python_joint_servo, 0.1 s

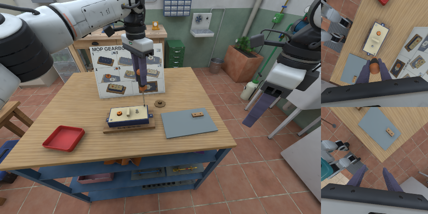R joints 100 58 -79 110 -78 107 9, 410 -271 1089, 0 0 -100, 72 -70 0, 64. L joints 104 6 -96 41 -78 98 -11, 605 101 1084, 0 1 -100, 72 69 1, 29. Torso joints 397. Camera 151 2 1370, 71 2 -70, 3 -100 0
right.servo_j([1.752, 1.006, -1.378, 1.921, -1.355, 1.862, 0.156])
right.gripper.move(0.064)
left.servo_j([1.820, 0.107, -1.669, 0.717, -1.360, 1.712, -0.190])
left.gripper.move(0.029)
torso.move(0.397)

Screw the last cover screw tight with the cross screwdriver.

right.servo_j([1.752, 1.005, -1.378, 1.918, -1.355, 1.862, 0.155])
left.servo_j([1.806, 0.113, -1.644, 0.720, -1.380, 1.711, -0.705])
left.gripper.move(0.000)
